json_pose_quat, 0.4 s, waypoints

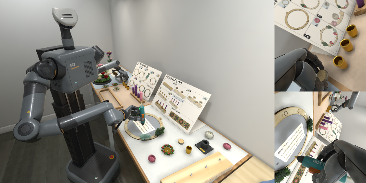R 533 29 143, 75 52 -39, -57 82 0, 33, tips 17 19 124, 26 70 125, 6 69 125, -13 41 61. L 5 672 47, -5 11 -99, -92 -39 1, 30, tips 17 -22 123, 25 -68 125, 6 -69 124, -13 -40 63. Base. Camera 820 -591 680, -40 79 -47, 89 45 -1
{"right": {"position": [0.533, 0.029, 0.143], "rotation": [0.525, -0.249, 0.797, 0.165], "gripper": 0.033, "thumb": [0.017, 0.019, 0.124], "index": [0.026, 0.070, 0.125], "middle": [0.006, 0.069, 0.125], "ring": [-0.013, 0.041, 0.061]}, "left": {"position": [0.005, 0.672, 0.047], "rotation": [0.031, -0.833, 0.550, 0.052], "gripper": 0.030, "thumb": [0.017, -0.022, 0.123], "index": [0.025, -0.068, 0.125], "middle": [0.006, -0.069, 0.124], "ring": [-0.013, -0.040, 0.063]}, "base": [0.000, 0.000, 0.000]}

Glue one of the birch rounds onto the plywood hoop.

{"right": {"position": [0.533, 0.028, 0.144], "gripper": 0.018, "thumb": [0.017, 0.029, 0.122], "index": [0.026, 0.065, 0.124], "middle": [0.006, 0.064, 0.123], "ring": [-0.013, 0.041, 0.060]}, "left": {"position": [0.005, 0.672, 0.061], "rotation": [0.031, -0.833, 0.551, 0.052], "gripper": 0.015, "thumb": [0.017, -0.026, 0.123], "index": [0.025, -0.065, 0.125], "middle": [0.006, -0.067, 0.124], "ring": [-0.013, -0.041, 0.062]}, "base": [0.000, 0.000, -0.001]}
